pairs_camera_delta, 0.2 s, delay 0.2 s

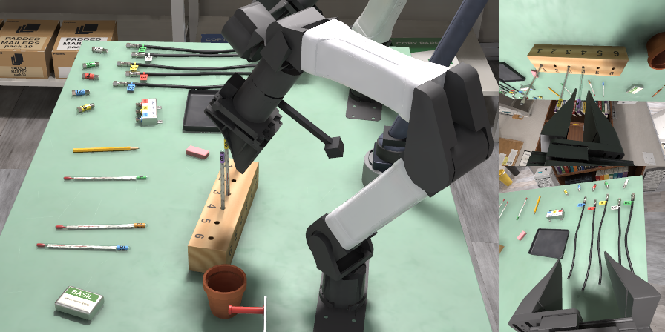R 8 -305 1704, -72 68 15, -30 -49 82, 75. L -5 -4 1239, -46 58 67, -42 52 -74, 19. Camera 856, 1 -82 -57

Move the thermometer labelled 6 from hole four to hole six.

R: position x=+0 y=+0 z=+0 | L: position x=-28 y=+19 z=+28 rotation rx=+0.0 ry=-0.1 rz=+0.0
